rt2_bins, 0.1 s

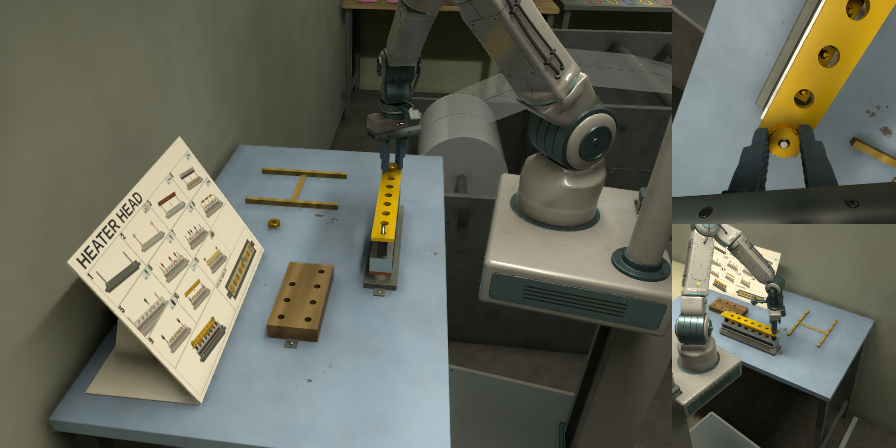R 406 -99 133, 0 0 -100, 73 68 0, 24. Base. Camera 162 1023 702, 27 -80 -54, -95 -32 -1

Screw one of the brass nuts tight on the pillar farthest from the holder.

0 128 128 128 128 128 128 207 128 128 128
